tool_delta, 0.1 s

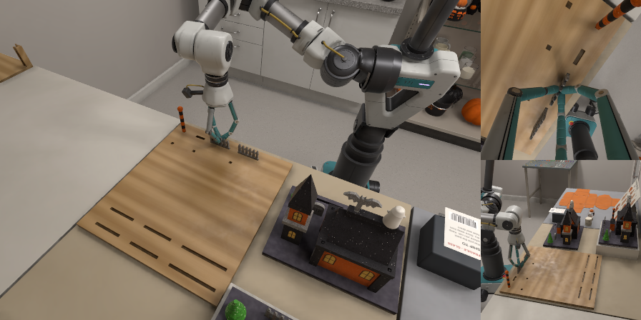R -56 609 651, 0 100 0, 45 0 89, 1, tips 0 -10 198, 5 4 197, -4 4 198. Base. Camera 651, 1 74 68, 100 -1 0

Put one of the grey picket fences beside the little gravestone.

R500500500500500500503t500512496i486491493m515490493
